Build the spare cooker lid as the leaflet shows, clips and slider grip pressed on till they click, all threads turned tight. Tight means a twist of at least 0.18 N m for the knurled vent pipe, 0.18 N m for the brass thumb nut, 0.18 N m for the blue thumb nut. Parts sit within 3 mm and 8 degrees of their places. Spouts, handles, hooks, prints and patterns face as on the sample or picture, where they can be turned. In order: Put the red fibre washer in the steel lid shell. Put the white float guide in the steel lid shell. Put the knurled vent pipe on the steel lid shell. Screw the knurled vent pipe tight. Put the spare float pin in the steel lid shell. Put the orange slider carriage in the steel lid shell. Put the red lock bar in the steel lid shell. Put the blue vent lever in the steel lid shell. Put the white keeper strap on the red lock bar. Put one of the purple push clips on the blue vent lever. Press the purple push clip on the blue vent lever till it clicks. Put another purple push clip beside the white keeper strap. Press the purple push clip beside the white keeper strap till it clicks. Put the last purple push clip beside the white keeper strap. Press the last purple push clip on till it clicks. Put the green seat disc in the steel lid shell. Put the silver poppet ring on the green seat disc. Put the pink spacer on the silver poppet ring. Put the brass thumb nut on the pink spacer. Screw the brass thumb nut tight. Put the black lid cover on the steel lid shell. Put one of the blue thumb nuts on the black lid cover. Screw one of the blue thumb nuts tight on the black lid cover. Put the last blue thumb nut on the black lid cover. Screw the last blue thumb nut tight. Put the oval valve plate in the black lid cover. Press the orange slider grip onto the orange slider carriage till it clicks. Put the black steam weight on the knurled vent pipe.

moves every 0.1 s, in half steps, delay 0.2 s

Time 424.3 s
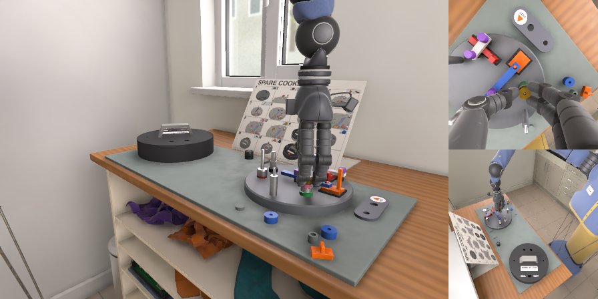C516 R545552384499600497484497401012t500481676i515516678m485516678e516420292

R499496499500594500500
R497496500500590500500e503518494
R497496500500590500500e502512493
R497496500500596500500
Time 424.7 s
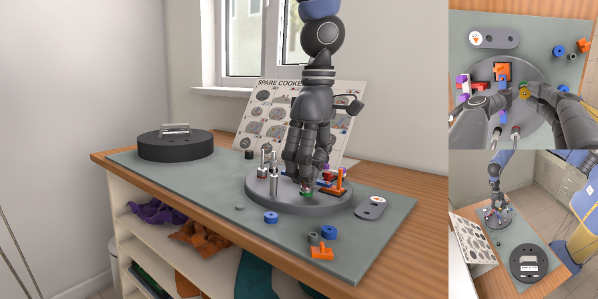C516 R545552384497600498423496436012t500482676i515516678m485516678e517425289

R497496500500598500500e502524484
R499496499500598500500
R497496497500596500500
R496496498500594500500e500524483
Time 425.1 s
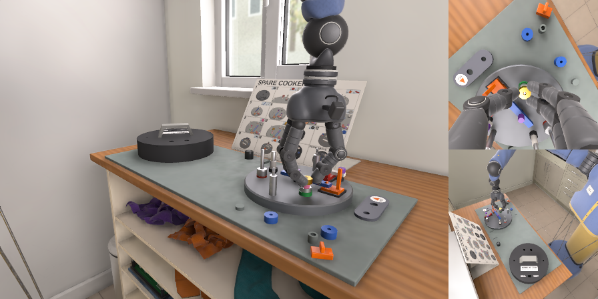C516 R545552383496600500400496502012t500482676i515516678m485516678e517428287

R494498500500594500500
R494496500500596500500e500520489
R494496500500596500500
R496498501500594500500
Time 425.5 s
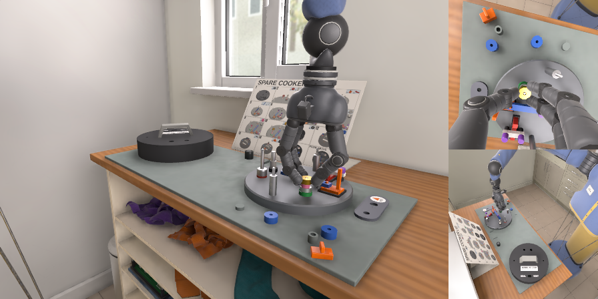C516 R545553383497600502426496567012t500482676i515516678m485516678e517433283

R496496501500594500500e500520489
R496496501500596500500
R496496501500596500500e500514492
R496496501500596500500
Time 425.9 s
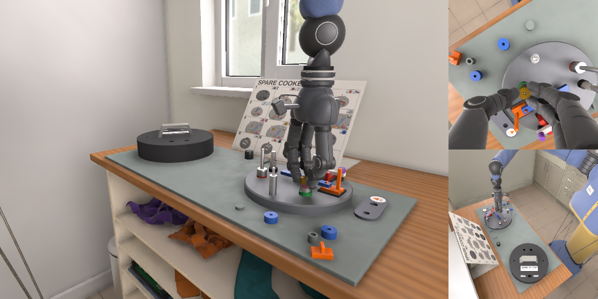C516 R544552383499600503488497599012t500482676i515516678m485516678e517437280

R496496501500596500500
R494496503500596500500e503518500
R494498503500596500500
R497496503500594500500e503512503
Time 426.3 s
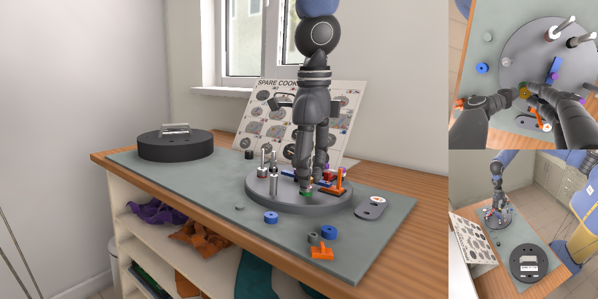C516 R544552383502600503557497582012t500482676i515516678m485516678e517440279

R497496503501594499500
R497496503500578500500
R496496501500540500500
hold
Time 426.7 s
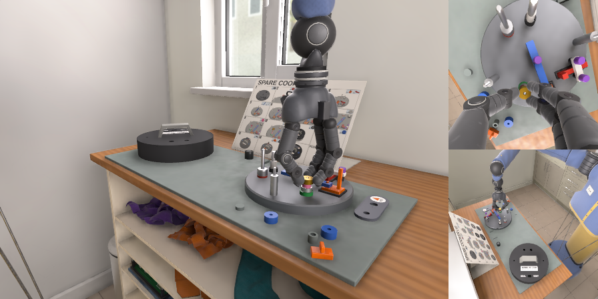C516 R544553383503600501596496527012t500482676i515516678m485516678e518443280

hold
R497496500500492500500t500508497i500494498m500494498e499484501
R497496500500482500500t500503499i500498499m500498499e498478507
R497496500500470500500t500499500i500501500m500501500
